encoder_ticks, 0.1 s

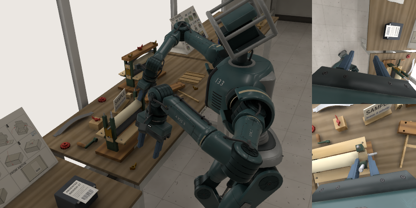R joints 115 54 -117 123 -105 79 99, 450 -256 181, 35 -20 -92, -50 -87 0, 25. L joints 120 74 -94 120 100 -97 -83, 395 318 307, 24 0 -97, 75 -64 19, 58. Torso joints 388. Base. Camera 330 1167 986, 3 -86 -51, -100 0 -5
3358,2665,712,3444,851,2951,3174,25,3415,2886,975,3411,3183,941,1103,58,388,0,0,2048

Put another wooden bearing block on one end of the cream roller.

3358,2664,713,3440,855,2953,3169,38,3415,2886,975,3411,3183,941,1103,58,388,0,0,2048
